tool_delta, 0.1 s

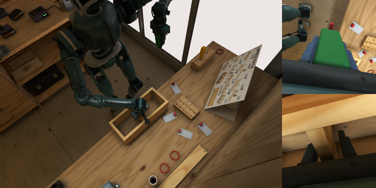R -97 1096 456, -11 99 13, -75 0 -67, 40. L 48 819 821, 1 100 0, 69 0 -72, 42. Base. Camera 1147, -7 87 49, 100 8 0

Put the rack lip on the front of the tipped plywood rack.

R501499486499500500500 L500500499500500500490
